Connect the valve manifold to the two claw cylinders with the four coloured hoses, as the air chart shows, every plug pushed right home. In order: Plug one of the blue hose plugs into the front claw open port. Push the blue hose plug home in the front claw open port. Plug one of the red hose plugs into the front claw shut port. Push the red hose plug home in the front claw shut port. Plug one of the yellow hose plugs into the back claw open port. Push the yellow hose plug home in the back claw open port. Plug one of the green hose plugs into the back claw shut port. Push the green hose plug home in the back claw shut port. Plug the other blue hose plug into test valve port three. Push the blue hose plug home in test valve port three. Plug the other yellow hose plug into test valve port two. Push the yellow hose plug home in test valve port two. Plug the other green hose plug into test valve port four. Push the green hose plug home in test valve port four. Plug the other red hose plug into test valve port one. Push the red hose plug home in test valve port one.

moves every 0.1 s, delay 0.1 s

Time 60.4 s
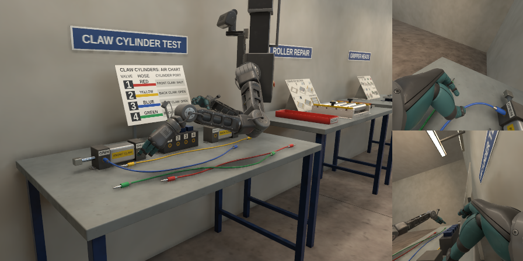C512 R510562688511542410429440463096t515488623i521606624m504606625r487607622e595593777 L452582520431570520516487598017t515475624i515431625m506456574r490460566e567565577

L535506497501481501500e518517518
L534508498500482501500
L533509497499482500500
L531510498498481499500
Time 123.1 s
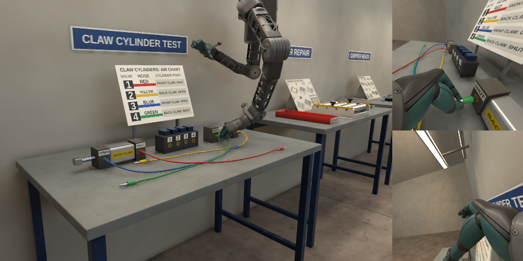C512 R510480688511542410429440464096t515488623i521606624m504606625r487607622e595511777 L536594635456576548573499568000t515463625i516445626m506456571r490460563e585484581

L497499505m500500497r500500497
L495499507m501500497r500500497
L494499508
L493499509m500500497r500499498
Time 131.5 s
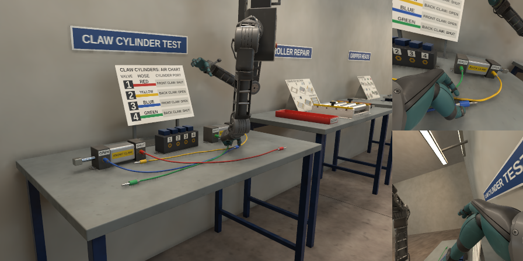C512 R510506688511542410429440464096t515488623i521606624m504606625r487607622e595536777 L549597611543570557580500440016t515475624i515431625m506457574r490460566e551477562

L500503504500504500500
L501504504
L502504504
L503504504
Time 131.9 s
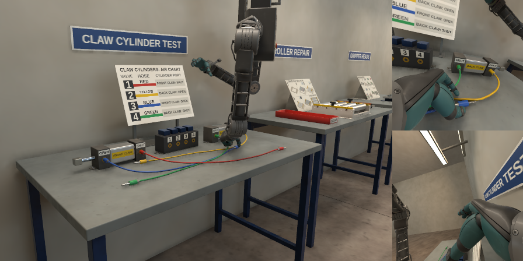C512 R510506688511542410429440464096t515488623i521606624m504606625r487607622e595536777 L549598612545570555577500437016t515475624i515431625m506457574r490460566e551478562

L503504503
L502504502
L501504501
L500504501
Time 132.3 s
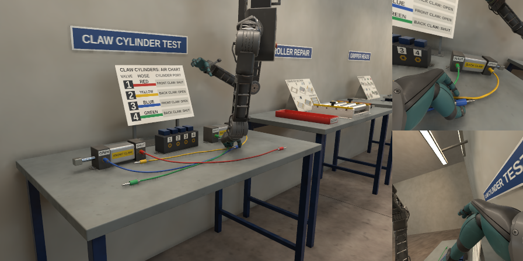C512 R510506688511542410429440464096t515488623i521606624m504606625r487607622e595536777 L550600613545570555577500437016t515475624i515431625m506457574r490460566e552481563

L500505500
L500505500
L500505500
L500500500i499500501
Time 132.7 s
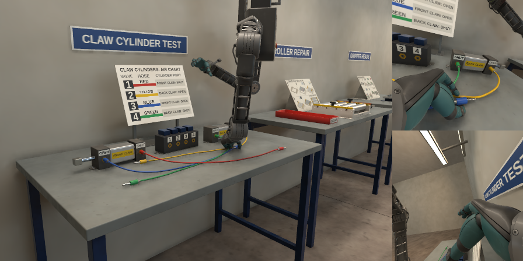C512 R510506688511542410429440464096t515488623i521606624m504606625r487607622e595536777 L550601614545570555577500437016t515475624i516432625m506457574r490460566e553482563

L501499500
hold
hold
hold
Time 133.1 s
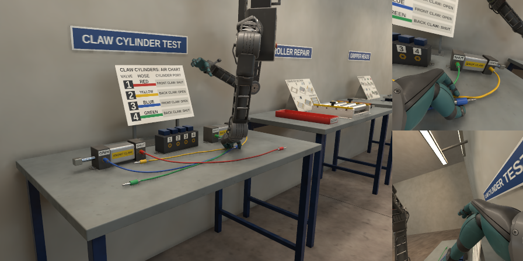C512 R510506688511542410429440464096t515488623i521606624m504606625r487607622e595536777 L550601614545570555577500437016t515475624i515432626m506457574r490460566e552482563

hold
L502500499
L503500497
L507500495i499500500
L510500492
L512500489
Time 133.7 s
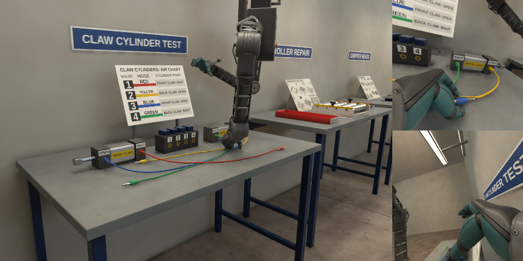C512 R510506688511542410429440464096t515488623i521606624m504606625r487607622e595536777 L551601613545570555577500437016t515475624i515431626m506457575r490460566e553481563

L513500489
L510501492
Li500501499
Li500502499
